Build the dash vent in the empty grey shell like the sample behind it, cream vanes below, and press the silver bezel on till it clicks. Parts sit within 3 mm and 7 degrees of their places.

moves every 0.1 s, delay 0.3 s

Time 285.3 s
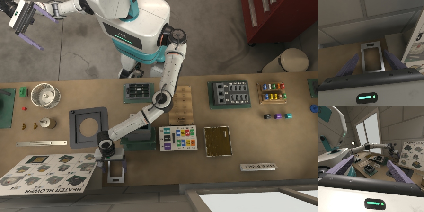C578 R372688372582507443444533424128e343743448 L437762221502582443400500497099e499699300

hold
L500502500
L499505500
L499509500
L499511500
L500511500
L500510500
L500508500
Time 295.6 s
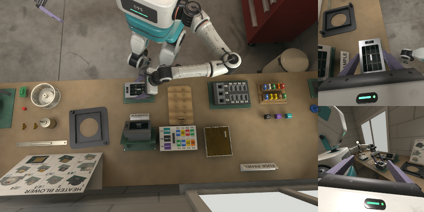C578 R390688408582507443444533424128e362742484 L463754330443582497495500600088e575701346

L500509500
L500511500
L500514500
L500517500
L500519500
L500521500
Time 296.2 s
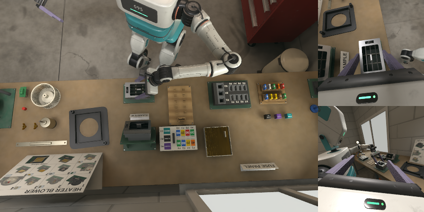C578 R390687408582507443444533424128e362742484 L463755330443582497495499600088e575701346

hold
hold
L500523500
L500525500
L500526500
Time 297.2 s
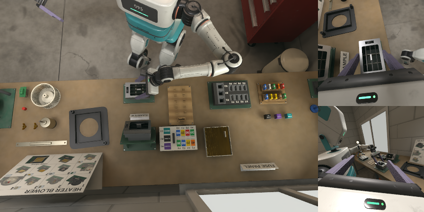C578 R391687409582507443444533424128e362742484 L463755330441580497495500600088e576702347

L500511500
L500505500
L500501500
L499498500
hold
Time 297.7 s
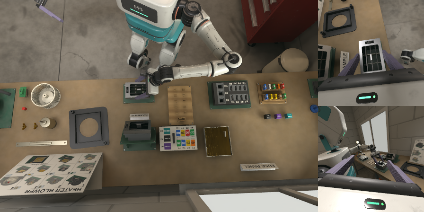C578 R390688408582507443444533424128e362742484 L463755330442581497495500600088e576702346

hold
L500500500500500500500
hold
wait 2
L500500500500500500520
hold
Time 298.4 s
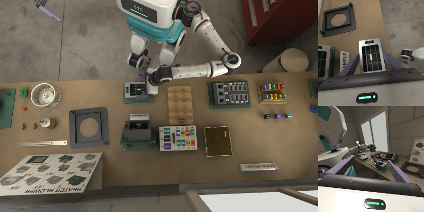C578 R390687408582507443444533424128e362742484 L463755330443582497495500600088e575701346

hold
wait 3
L500499500
L500496500500500499500
L500491500
L501487500
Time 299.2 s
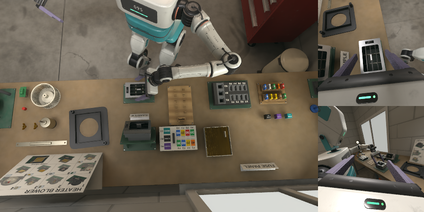C578 R390688408582507443444533424128e362742484 L463755330443582497495500600108e575701346

L503483500
L507479500
L512476500
L517476501
L520475501
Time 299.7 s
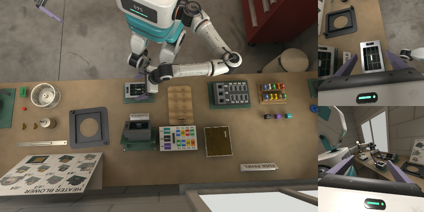C578 R390688408582507443444533424128e362742484 L464746330443582497495500600108e576699346

L521475501
L521475500
L519478500
L516482500
L510488500
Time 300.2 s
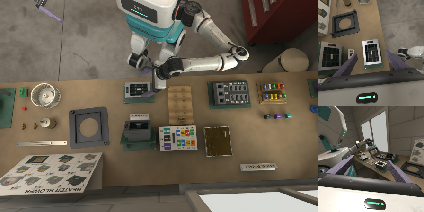C578 R390688408582507443444533424128e362742484 L475733331443582497495500600108e583696352

L506493500
hold
hold
hold
hold
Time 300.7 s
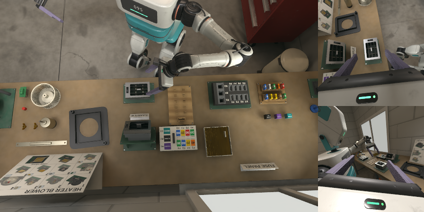C578 R390688408582507443444533424128e362742484 L480727331444582497495500600108e586696354

hold
hold
L499501500
hold
hold
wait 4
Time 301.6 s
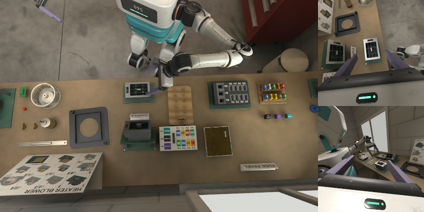C578 R390688408582507443444533424128e362742484 L480727331444583497495500600108e586696354

hold
hold
hold
hold
hold
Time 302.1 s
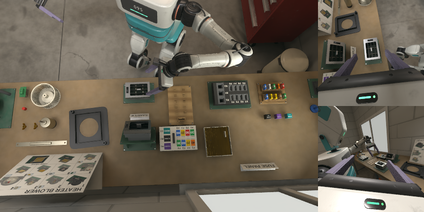C578 R390688408582507443444533424128e362742484 L480727331444583497495500600108e586696354

done
